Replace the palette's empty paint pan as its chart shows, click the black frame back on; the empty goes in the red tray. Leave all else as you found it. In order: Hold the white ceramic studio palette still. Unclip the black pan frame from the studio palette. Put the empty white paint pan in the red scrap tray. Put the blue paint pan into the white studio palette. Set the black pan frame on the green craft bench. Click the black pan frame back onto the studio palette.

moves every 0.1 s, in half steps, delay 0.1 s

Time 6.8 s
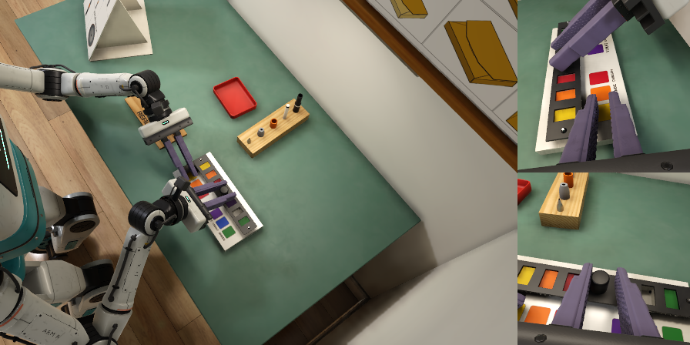C564 R503761363565556551561501421021e434754264 L478764371545558432417500445015e379752432

R504510493496502501490 L498518500
R504510493497502503490
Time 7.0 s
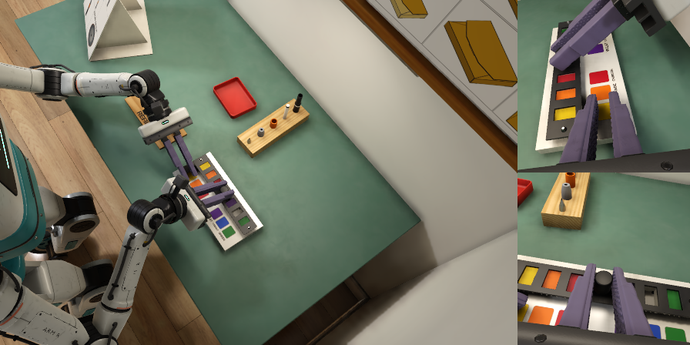C564 R503761363566556550561500421021e434754265 L478764371545558432417500445015e379752432

R504510493497502503490
hold
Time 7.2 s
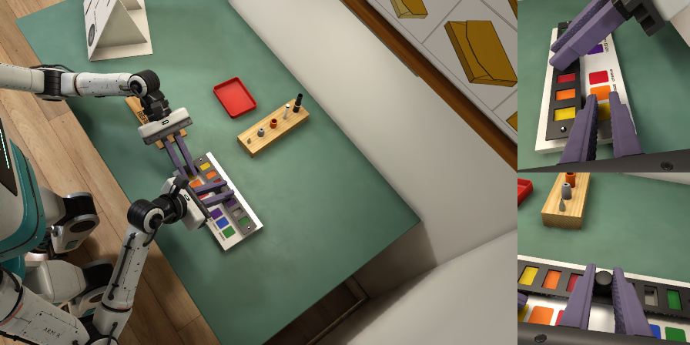C564 R503761363566556550561500421021e434754265 L478764371545557432417500445015e379752432

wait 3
R504502493
R504492493
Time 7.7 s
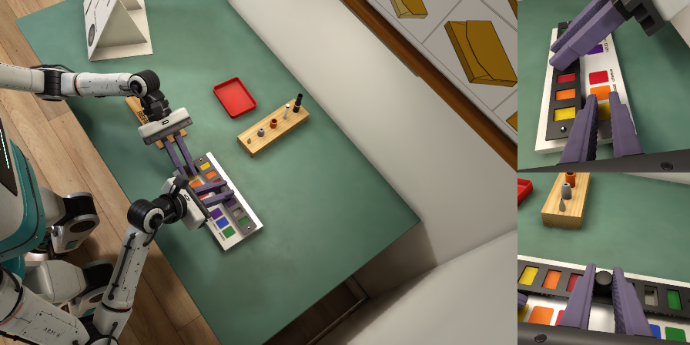C564 R503761363565557550561500421021e435754265 L478764371545557432417500445015e379753432

R504480493
R508468490e510494506
